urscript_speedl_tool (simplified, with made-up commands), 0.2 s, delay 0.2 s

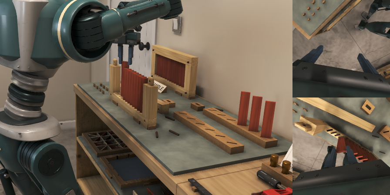R -75 272 1484, 0 100 0, 94 0 -35, 31. L -409 212 1636, 0 100 0, -44 0 -90, 110. Base. Camera 484, 1 27 96, 100 -4 0

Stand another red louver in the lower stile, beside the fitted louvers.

right: speedl(in_tool([-0.001, -0.002, 0.037, 0.00, 0.00, 0.00]), a=5)
right: rq_move(254)
left: speedl(in_tool([0.000, 0.000, 0.000, 0.00, 0.00, 0.00]), a=5)
left: rq_move(0)
set_base([0.000, 0.000, 0.00])
